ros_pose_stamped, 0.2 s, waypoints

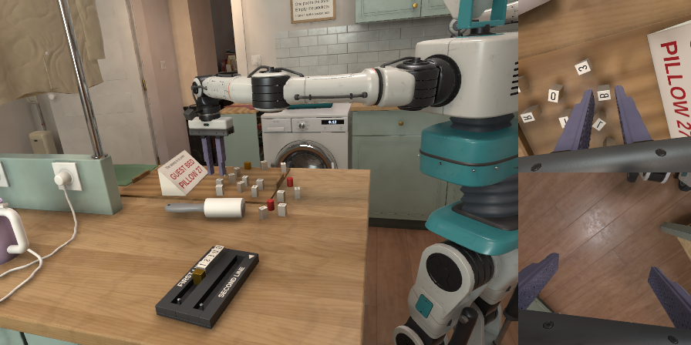R 374 -343 174, 0 0 -100, 0 100 0, 128. L 497 563 70, 0 0 -100, 77 64 0, 30. Base. Camera -518 904 433, 85 -41 -34, -46 -89 -8
right_pose: {position: {x: 0.3737, y: -0.3430, z: 0.1741}, orientation: {x: 0.000, y: -1.000, z: 0.000, w: 0.000}}
right_gripper: {position: 0.1280}
left_pose: {position: {x: 0.4970, y: 0.5629, z: 0.0695}, orientation: {x: -0.423, y: -0.906, z: -0.001, w: 0.001}}
left_gripper: {position: 0.0298}
base: {forward: 0.0000, left: 0.0000, turn_left: 0.000}

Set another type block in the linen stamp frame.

right_pose: {position: {x: 0.3737, y: -0.3429, z: 0.1740}, orientation: {x: 0.000, y: -1.000, z: 0.000, w: 0.000}}
left_pose: {position: {x: 0.4965, y: 0.5616, z: 0.0518}, orientation: {x: -0.426, y: -0.905, z: 0.000, w: 0.001}}
